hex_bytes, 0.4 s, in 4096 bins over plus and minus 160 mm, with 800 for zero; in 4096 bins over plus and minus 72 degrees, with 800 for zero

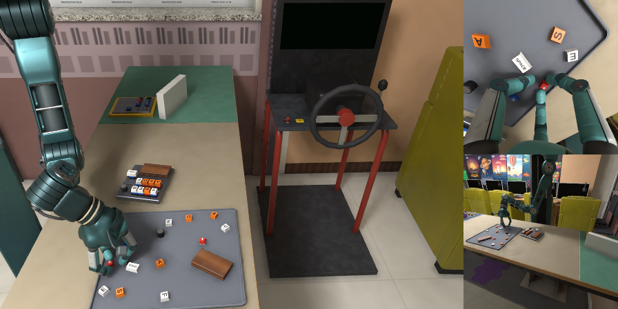R -272 674 509, 0 100 0, -98 0 -20, 23, tips 0 -20 152, 17 10 153, -17 10 153. Base. Camera 1495, 0 58 81, 100 -1 0

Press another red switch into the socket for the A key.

800800800800800800EE180084A80D7AA7C680285F7BF7FB800800800
